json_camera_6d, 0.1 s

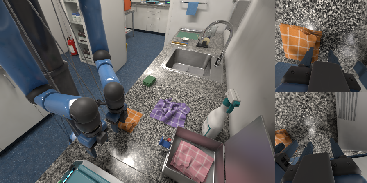R -154 221 509, -1 75 66, -46 58 -67, 60. L -91 167 627, -1 75 66, -46 59 -67, 52. Base. Camera 580, 1 -75 -66
{"right": {"position": [-0.154, 0.221, 0.509], "rotation": [0.890, 0.308, -0.336, -0.456, 0.585, -0.671], "gripper": 0.060}, "left": {"position": [-0.091, 0.167, 0.627], "rotation": [0.889, 0.308, -0.339, -0.458, 0.588, -0.667], "gripper": 0.052}, "base": [0.000, 0.000, 0.000]}

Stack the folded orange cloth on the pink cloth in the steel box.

{"right": {"position": [-0.149, 0.213, 0.517], "rotation": [0.890, 0.307, -0.336, -0.456, 0.584, -0.671], "gripper": 0.060}, "left": {"position": [-0.084, 0.140, 0.622], "rotation": [0.827, 0.377, -0.417, -0.563, 0.546, -0.620], "gripper": 0.056}, "base": [0.000, 0.000, 0.000]}
